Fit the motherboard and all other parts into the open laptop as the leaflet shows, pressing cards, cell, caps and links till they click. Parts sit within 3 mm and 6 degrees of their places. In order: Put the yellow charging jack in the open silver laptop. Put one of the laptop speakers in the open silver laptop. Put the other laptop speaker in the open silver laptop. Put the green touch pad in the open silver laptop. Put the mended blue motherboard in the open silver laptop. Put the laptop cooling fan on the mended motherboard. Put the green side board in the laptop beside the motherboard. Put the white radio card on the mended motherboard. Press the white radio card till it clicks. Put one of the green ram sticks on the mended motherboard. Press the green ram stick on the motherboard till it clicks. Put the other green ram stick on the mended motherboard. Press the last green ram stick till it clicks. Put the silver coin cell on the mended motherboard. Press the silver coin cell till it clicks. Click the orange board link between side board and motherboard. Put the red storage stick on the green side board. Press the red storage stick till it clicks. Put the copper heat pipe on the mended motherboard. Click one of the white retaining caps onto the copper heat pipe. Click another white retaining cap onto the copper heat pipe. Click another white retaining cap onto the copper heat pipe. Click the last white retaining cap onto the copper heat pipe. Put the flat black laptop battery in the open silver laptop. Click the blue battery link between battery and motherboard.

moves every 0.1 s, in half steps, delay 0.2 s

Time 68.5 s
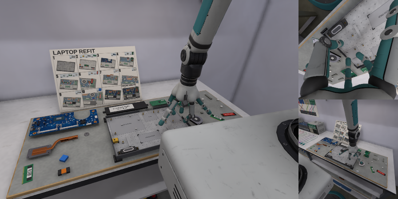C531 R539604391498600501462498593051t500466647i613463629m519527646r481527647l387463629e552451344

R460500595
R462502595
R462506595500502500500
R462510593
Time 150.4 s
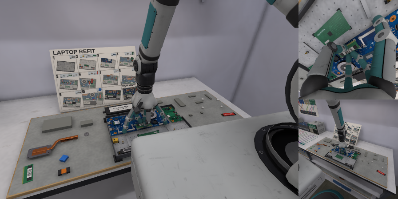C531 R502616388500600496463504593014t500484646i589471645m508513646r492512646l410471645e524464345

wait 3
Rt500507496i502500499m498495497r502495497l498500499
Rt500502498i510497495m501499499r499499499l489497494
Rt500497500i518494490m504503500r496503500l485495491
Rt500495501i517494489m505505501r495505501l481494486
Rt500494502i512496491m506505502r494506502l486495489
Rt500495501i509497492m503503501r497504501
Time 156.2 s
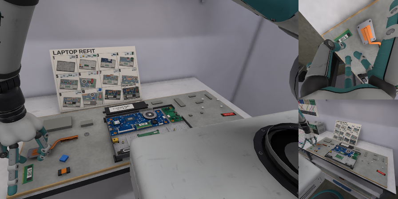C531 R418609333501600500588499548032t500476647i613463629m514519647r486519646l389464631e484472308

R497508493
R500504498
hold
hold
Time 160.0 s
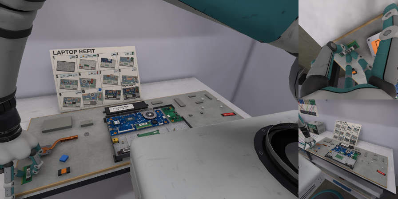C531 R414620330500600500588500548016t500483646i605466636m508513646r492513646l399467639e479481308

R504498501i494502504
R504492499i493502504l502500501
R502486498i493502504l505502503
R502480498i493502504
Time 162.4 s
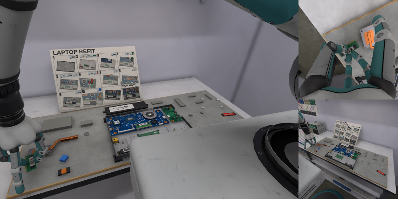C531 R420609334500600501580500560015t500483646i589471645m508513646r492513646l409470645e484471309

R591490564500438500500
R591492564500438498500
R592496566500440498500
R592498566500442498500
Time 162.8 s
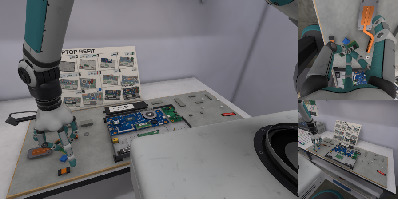C531 R438606348499600500546500589015t500483646i589471645m508513646r492513646l409470645e494463316

R590498566500444500500
R591502564500444500500
R591504564502446500500
R589508564502452498500
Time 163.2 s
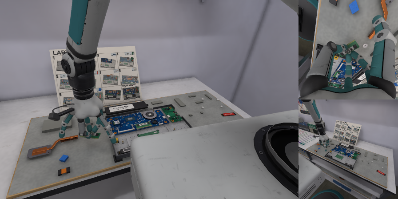C531 R457606362500600500505500600015t500483646i589471645m508513646r492513646l409470645e503460325

R582510556500462498500
R569514548500472500500
R551514535500486500500
R533514522
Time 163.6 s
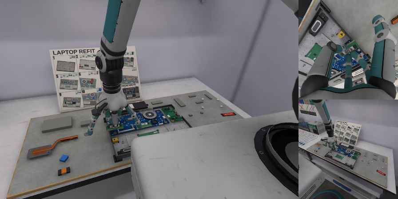C531 R476608376500600500471500596015t500483646i589471645m508513646r492513646l409470645e512460333

R518510511502498498500
R510508504
hold
hold
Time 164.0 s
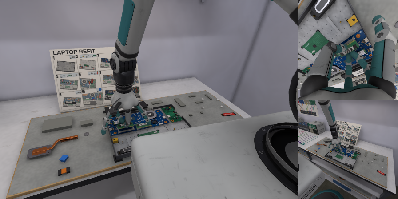C531 R483611381500600500464500593015t500483646i589471645m508513646r492513646l409470645e515462338

hold
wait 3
R500502500498500502500
R500506502
R500510500498500500500
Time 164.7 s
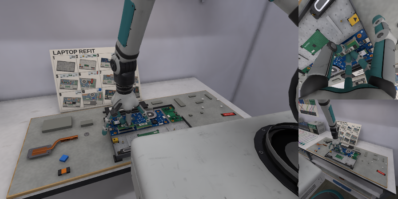C531 R484612382500600500464500593015t500483646i589471645m508513646r492513646l409470645e515462338

R502510498498500500500
R502508498
R502506500
R502504498
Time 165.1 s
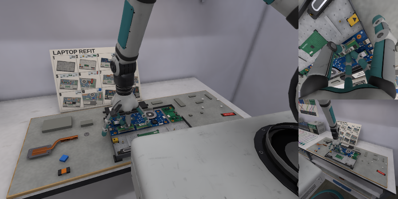C531 R483614382500600498464502593015t500483646i589471645m508513646r492513646l409470645e514464340

R502502498
hold
hold
hold
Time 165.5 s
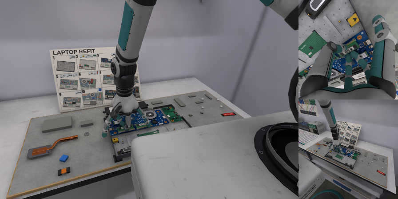C531 R483615382500600498464502593015t500483646i589471645m508513646r492513646l409470645e514465340

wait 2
Rt500507496i502500499m498495497r502495497l498500499
Rt500502498i511497494m501499499r499499499l490497494
Rt500497500i518494489m504503501r496503501l484495489
Rt500496501i517495489m505504501r495504501
Rt500495501i512496491m505505501r495505501l488496491
Ri509497492m502503501r497503501l491497493
R502496498i506498495
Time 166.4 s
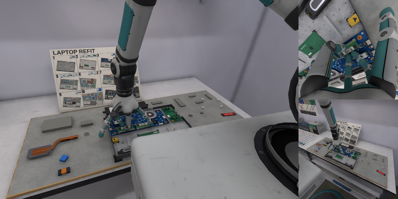C531 R483616382500600498464502593020t500481646i604466637m510515646r490515646l396466636e514465340

R502494498
R500488502504500501500t500501500
R499484506508500503500t500501500
R496484510513500506500
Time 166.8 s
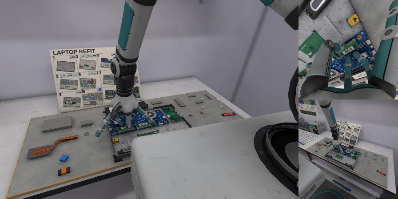C531 R483615382500600498464502593028t500478647i613463629m513518647r487518647l388464630e514465340

R498490514517500507500
R496498513517500507500
R496502510511500504500
R499506504506500503500
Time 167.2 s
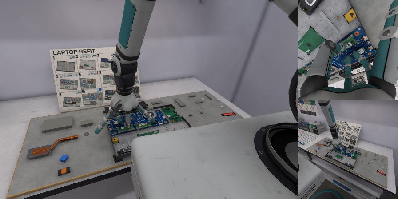C531 R482613384497600507464492593027t500479647i613463629m513518647r487518647l389464631e515462338

R502510500
R502512498502500500500
R502514500
R502516500
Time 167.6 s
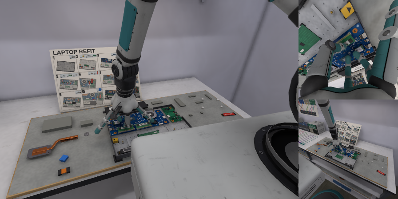C531 R481614386494599512464487592027t500480646i613463629m513518647r487518647l389464631e514463338

Rt500496503
hold
Rt500494504
Rt500493504
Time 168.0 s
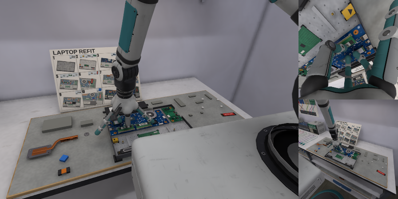C531 R482615385495599512464487592025t500482644i613463629m513518647r487518647l389464631e514463339

hold
Rt500492505
R502508502
R502500502t500491505
R502492502
R502482500t500492503
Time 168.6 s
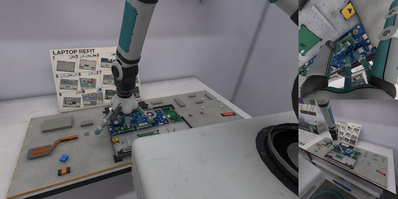C531 R481615386495599512464487592026t500481646i613463629m513518647r487518647l389464631e514463338

R505472497
R505466497t500502499
R503474496t500506498
Rt500506497
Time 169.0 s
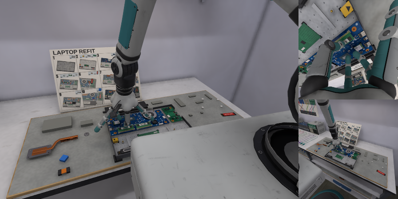C531 R481611386495599513464486592032t500472650i613463629m513518647r487518647l389464631e515461337

hold
hold
hold
hold
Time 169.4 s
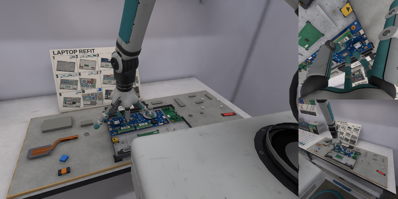C531 R481608386495599513464486592028t500478647i613463629m513518647r487518647l389464631e516458335

R487488496498510500500t500501500m499499500r501499500
R467478490496522499500
R438478481492538499500
R415486473488552498500
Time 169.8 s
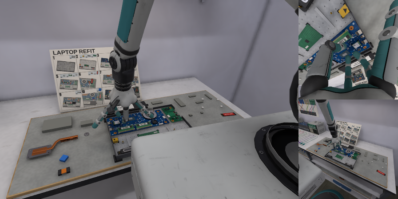C531 R479607385495599512469487594027t500479647i613463629m512517647r487517647l389464631e515458335

R399496471486558498500
R398504470488558500500
R407514472489548502500
R425520475491536503500
